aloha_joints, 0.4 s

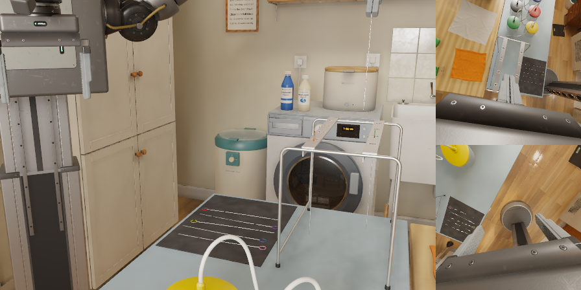R joints 139 -12 -131 100 -31 40 -155, 456 34 1178, 0 0 -100, 0 -100 0, 110. L joints -23 129 0 57 -58 71 47, 482 654 1316, 35 -37 -86, -72 -70 1, 0. Torso joints 832. Camera 1192 27 1263, -90 37 -24, 38 92 -1
[-0.399, 2.255, -0.001, 1.000, -1.019, 1.235, 0.821, 0.00, 2.427, -0.207, -2.279, 1.739, -0.543, 0.691, -2.704, 1.00, 0.832]

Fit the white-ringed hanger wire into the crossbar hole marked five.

[-0.544, 2.255, -0.051, 0.830, -0.907, 1.357, 0.804, 0.00, 2.427, -0.206, -2.278, 1.740, -0.543, 0.691, -2.704, 1.00, 0.832]
